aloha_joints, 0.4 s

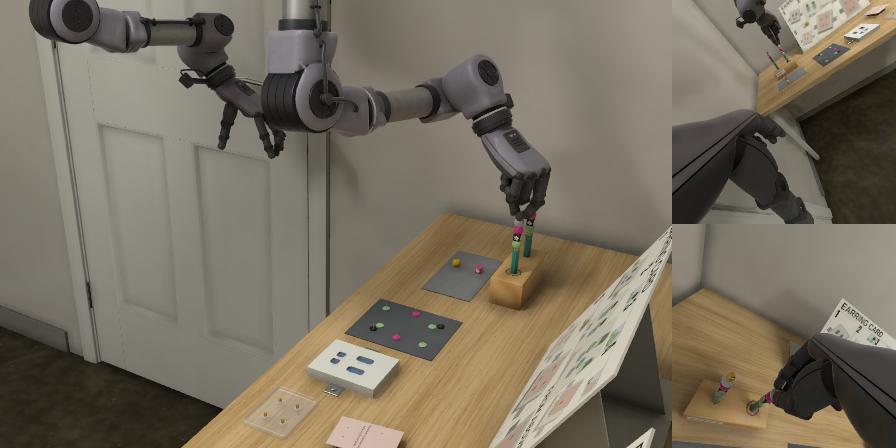R joints -18 11 103 -26 -84 92, 299 -435 164, 1 1 -100, 8 -100 0, 1, tips 15 37 124, 21 54 125, 5 51 125, -12 42 58, -28 40 53. L joints -43 -6 126 31 -68 -73, 160 156 136, 0 0 -100, -50 86 0, 96, tips 15 12 123, 26 -105 124, 5 -106 125, -16 -106 122, -40 -102 103. Torso joints 687. Base. Camera -699 -1166 699, 58 70 -42, 77 -64 1
[-0.756, -0.104, 2.191, 0.545, -1.183, -1.270, 1.00, 0.015, 0.012, 0.123, 0.026, -0.105, 0.124, 0.005, -0.106, 0.125, -0.016, -0.106, 0.122, -0.040, -0.102, 0.103, -0.317, 0.201, 1.804, -0.453, -1.474, 1.605, 0.01, 0.015, 0.037, 0.124, 0.021, 0.054, 0.125, 0.005, 0.051, 0.125, -0.012, 0.042, 0.058, -0.028, 0.040, 0.053, 0.687, 0.000, 0.000, 0.000]

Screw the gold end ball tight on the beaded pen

[-0.758, -0.102, 2.192, 0.548, -1.182, -1.269, 1.00, 0.015, 0.012, 0.123, 0.026, -0.105, 0.124, 0.005, -0.106, 0.125, -0.016, -0.106, 0.122, -0.040, -0.102, 0.103, -0.259, 0.174, 1.755, -0.478, -1.583, 1.712, 0.01, 0.015, 0.036, 0.124, 0.021, 0.055, 0.125, 0.005, 0.053, 0.125, -0.012, 0.042, 0.058, -0.027, 0.040, 0.053, 0.687, 0.000, 0.000, 0.000]
